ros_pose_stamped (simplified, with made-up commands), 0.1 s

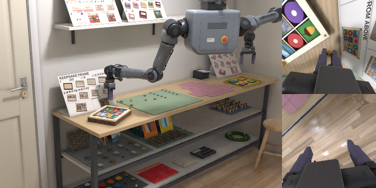R 388 -533 304, 0 0 -100, 0 -100 0, 94. L 388 583 91, 0 0 -100, 99 12 0, 15. Base. Camera -2229 1108 908, 92 -27 -28, -28 -96 1
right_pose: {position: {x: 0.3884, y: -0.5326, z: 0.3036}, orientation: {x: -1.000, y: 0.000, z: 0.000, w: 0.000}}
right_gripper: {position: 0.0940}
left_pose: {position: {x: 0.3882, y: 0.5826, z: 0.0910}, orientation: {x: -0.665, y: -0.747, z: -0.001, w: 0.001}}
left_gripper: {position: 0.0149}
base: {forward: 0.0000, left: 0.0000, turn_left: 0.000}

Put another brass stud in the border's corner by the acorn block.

right_pose: {position: {x: 0.3886, y: -0.5327, z: 0.3037}, orientation: {x: -1.000, y: 0.000, z: 0.000, w: 0.000}}
left_pose: {position: {x: 0.3694, y: 0.6110, z: 0.0910}, orientation: {x: -0.666, y: -0.746, z: 0.002, w: 0.004}}
left_gripper: {position: 0.0000}
